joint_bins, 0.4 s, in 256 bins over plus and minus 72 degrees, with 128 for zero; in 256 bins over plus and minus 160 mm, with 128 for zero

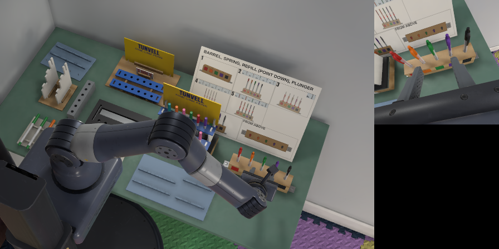R joints 83 59 72 59 60 58, 289 -522 165, 75 2 -66, 2 -100 0, 50. Torso joints 572. Base. Camera -488 -543 1689, 48 17 -86, 41 -91 4

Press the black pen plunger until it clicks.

128 128 128 128 128 128 116 128 128 128 128
